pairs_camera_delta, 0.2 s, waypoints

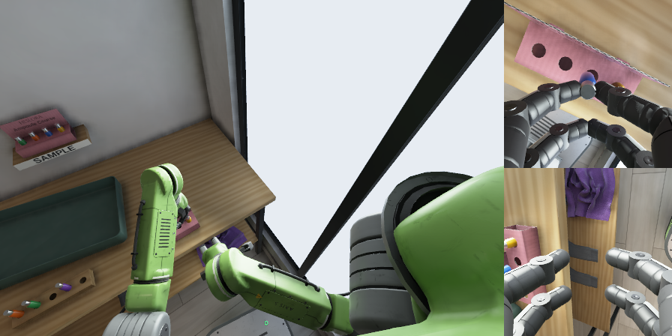R -108 268 669, -26 25 93, 51 86 -9, 30, tips 19 -23 146, 18 23 147, -18 23 146, -18 -23 147. L -250 169 737, -16 54 83, 51 -67 53, 8, tips 18 11 146, 18 -13 146, -18 -5 144, -18 5 144. Base. Camera 808, 0 -61 -79

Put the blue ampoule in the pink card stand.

R: position x=+0 y=+0 z=+0 rotation rx=+0.1 ry=+0.0 rz=+0.0 grip=+1 thumb thumb_x=+0 thumb_y=+0 thumb_z=+0 index index_x=+0 index_y=+0 index_z=+0 middle middle_x=+0 middle_y=+0 middle_z=+0 ring ring_x=+0 ring_y=+0 ring_z=+0 | L: position x=+4 y=-2 z=+1 rotation rx=+0.3 ry=+0.3 rz=-0.2 grip=-8 thumb thumb_x=+0 thumb_y=-16 thumb_z=-7 index index_x=+0 index_y=+23 index_z=-11 middle middle_x=+0 middle_y=+16 middle_z=-8 ring ring_x=+0 ring_y=-16 ring_z=-8 | base forward=+0 left=+0 turn_left=+0.0
